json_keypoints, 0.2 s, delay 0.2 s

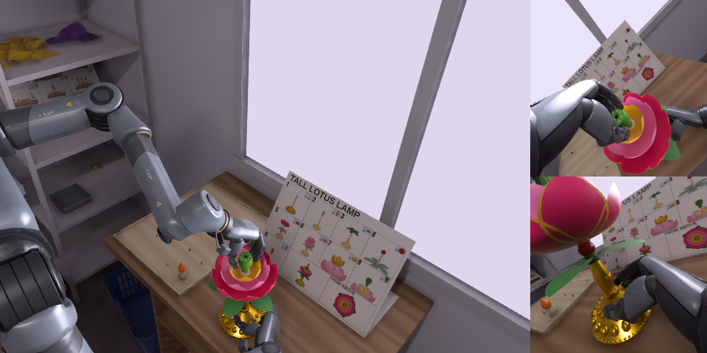R 514 -220 43, -3 91 -41, 98 12 19, 48, tips 22 17 124, 26 77 124, 6 86 125, -13 41 61. L 513 -203 241, 0 0 -100, -100 8 0, 36, tips 17 -21 123, 26 -73 125, 6 -73 125, -13 -40 65. Base. Camera 66 -761 1034, 53 60 -60, 77 -64 5
{"right": {"points": [517.4, -328.9, 92.3, 480.2, -223.8, 36.3, 546.9, -215.7, 49.0], "thumb": [22.0, 16.7, 123.8], "index": [26.3, 77.4, 124.5], "middle": [5.6, 85.7, 125.2], "ring": [-13.3, 41.2, 61.1]}, "left": {"points": [513.5, -202.9, 360.7, 485.6, -200.7, 240.7, 541.1, -205.2, 240.6], "thumb": [16.6, -21.3, 123.3], "index": [25.9, -73.2, 124.5], "middle": [5.6, -73.5, 124.7], "ring": [-13.1, -40.2, 65.0]}, "base": [0.0, 0.0, 0.000]}

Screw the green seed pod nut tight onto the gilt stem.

{"right": {"points": [517.3, -328.7, 82.9, 486.6, -223.3, 27.7, 538.5, -216.9, 36.5], "thumb": [16.8, 20.8, 123.3], "index": [26.5, 77.2, 124.5], "middle": [5.6, 77.3, 124.5], "ring": [-13.2, 41.3, 61.0]}, "left": {"points": [516.3, -203.3, 358.5, 496.4, -219.2, 238.7, 534.1, -188.0, 238.3], "thumb": [16.5, -24.9, 123.3], "index": [25.9, -68.2, 124.5], "middle": [5.6, -68.5, 124.7], "ring": [-13.1, -40.2, 66.6]}}
